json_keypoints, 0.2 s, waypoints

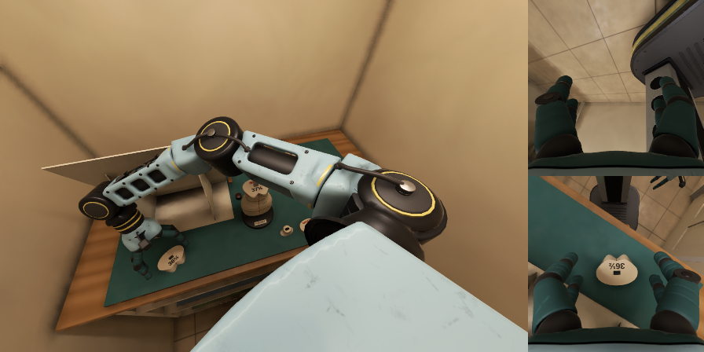R 416 39 937, -41 -2 -91, -6 100 0, 101, tips 19 -58 131, 19 58 131, -19 58 131, -19 -58 131. L -79 290 505, -42 -12 -90, 62 -76 -19, 112, tips 19 66 131, 19 -66 131, -19 -66 131, -19 66 131. Base. Head -46 50. Camera 106 -53 1479, 44 -46 -77, -72 -70 0
{"right": {"points": [465.1, 41.5, 1046.7, 419.6, -21.4, 937.1, 412.8, 99.0, 937.3], "thumb": [18.5, -58.4, 131.3], "index": [18.6, 58.4, 131.2], "middle": [-18.6, 58.4, 131.2], "ring": [-18.6, -58.2, 131.2]}, "left": {"points": [-28.2, 304.5, 612.6, -37.4, 239.6, 492.4, -119.6, 339.6, 516.9], "thumb": [18.6, 66.1, 131.1], "index": [18.6, -66.1, 131.0], "middle": [-18.6, -66.1, 131.0], "ring": [-18.6, 66.1, 131.0]}, "base": [0.0, 0.0, 0.000], "head": [-0.797, 0.880]}

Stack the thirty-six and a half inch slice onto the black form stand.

{"right": {"points": [462.6, 43.2, 1029.2, 417.2, -19.5, 919.5, 410.2, 100.6, 919.7], "index": [18.6, 58.3, 131.2], "ring": [-18.6, -58.5, 131.2]}, "left": {"points": [-28.3, 304.4, 612.5, -37.3, 239.7, 492.2, -119.6, 339.6, 516.8]}, "base": [0.0, 0.1, 0.000]}
